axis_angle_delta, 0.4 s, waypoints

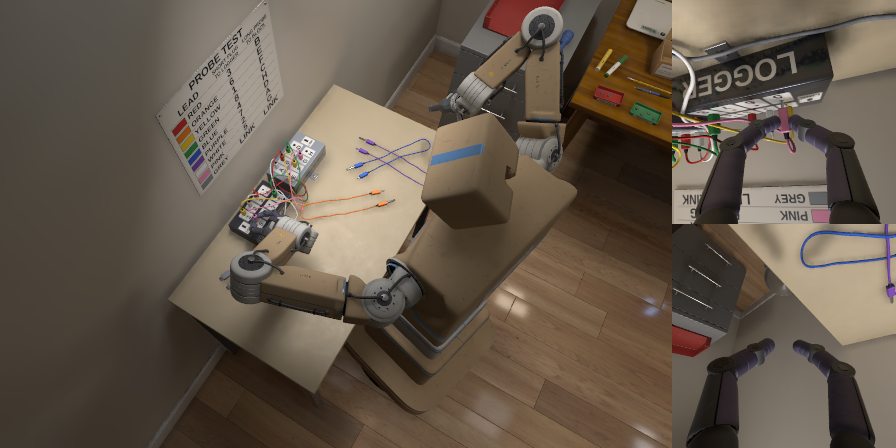R 383 -373 157, 53 -27 -80, 45 89 0, 21, tips 0 -19 146, 0 18 146. L 520 288 76, 83 11 -54, -6 99 11, 7, tips 0 13 145, 0 -11 146. Base. Camera -131 543 1389, 32 -28 -90, -69 -73 -2

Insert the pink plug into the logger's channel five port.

right position: 0.0 0.0 0.0; rotation: 0.79 0.59 -0.19 0.1; gripper: 2.0; thumb: 0.0 -0.1 0.0; index: 0.0 0.0 0.0
left position: 0.0 0.0 -0.5; rotation: -0.25 0.75 -0.61 0.2; gripper: 0.0; thumb: 0.0 -2.2 -1.1; index: 0.0 3.1 -1.9
base: 0.0 0.0 0.0
